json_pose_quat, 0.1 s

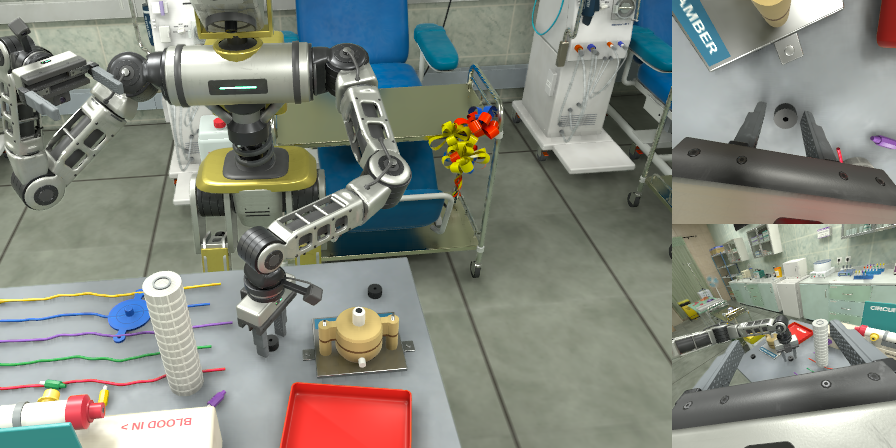R 326 -223 399, 65 75 -13, 75 -66 1, 110. L 524 63 16, 0 0 -100, 85 -52 0, 45. Camera 1296 166 867, -79 2 -61, 3 100 -2
{"right": {"position": [0.326, -0.223, 0.399], "rotation": [0.268, -0.684, -0.316, -0.601], "gripper": 0.110}, "left": {"position": [0.524, 0.063, 0.016], "rotation": [0.002, 0.873, 0.488, 0.000], "gripper": 0.045}}

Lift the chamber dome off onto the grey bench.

{"right": {"rotation": [0.267, -0.684, -0.315, -0.601]}, "left": {"position": [0.524, 0.064, 0.021], "rotation": [0.002, 0.872, 0.489, 0.000]}}
